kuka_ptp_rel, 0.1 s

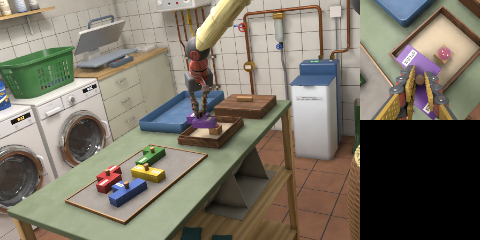R joints -4 27 20 83 -27 33 56, 770 -18 152, 35 -23 -91, -53 -85 1, 16. Torso joints 242. Camera -151 946 629, 69 -64 -35, -72 -68 -17

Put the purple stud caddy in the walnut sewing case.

PTP_REL {A1 0.69, A2 0.69, A3 0.18, A4 -0.58, A5 -0.68, A6 0.25, A7 1.24}
GRIP(0.0)
